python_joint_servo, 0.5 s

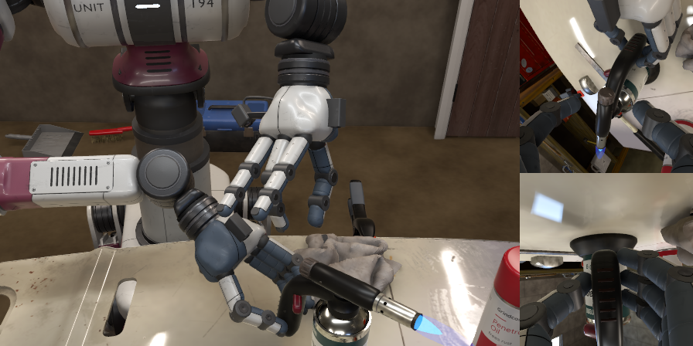R joints 70 15 92 101 13 50 150, 581 157 109, 62 60 -50, -70 72 0, 23, tips 0 -21 145, 23 19 147, 0 20 147, -23 18 147. L joints 164 1 10 126 38 5 -78, 562 171 251, 55 -10 -83, -56 69 -46, 49, tips 0 35 145, 23 -102 130, 0 -32 146, -23 -102 130. Torso joints 181. Camera 1075 66 675, -81 9 -57, 12 99 0
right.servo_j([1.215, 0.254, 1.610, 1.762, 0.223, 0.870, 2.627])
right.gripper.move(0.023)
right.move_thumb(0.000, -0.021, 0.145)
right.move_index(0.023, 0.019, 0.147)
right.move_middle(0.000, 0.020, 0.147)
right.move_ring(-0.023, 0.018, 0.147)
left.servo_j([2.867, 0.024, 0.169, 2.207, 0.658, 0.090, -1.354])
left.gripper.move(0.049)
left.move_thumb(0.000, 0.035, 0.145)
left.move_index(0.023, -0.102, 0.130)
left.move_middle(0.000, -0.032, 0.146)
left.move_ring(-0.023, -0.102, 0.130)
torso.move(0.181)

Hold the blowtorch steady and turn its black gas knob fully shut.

right.servo_j([1.215, 0.253, 1.610, 1.761, 0.222, 0.869, 2.627])
right.gripper.move(0.006)
right.move_thumb(0.000, 0.006, 0.132)
right.move_index(0.023, 0.004, 0.141)
right.move_middle(0.000, 0.003, 0.140)
right.move_ring(-0.023, 0.003, 0.141)
left.servo_j([2.807, 0.158, 0.204, 2.220, 0.591, 0.207, -1.373])
left.gripper.move(0.050)
left.move_middle(0.000, -0.033, 0.146)
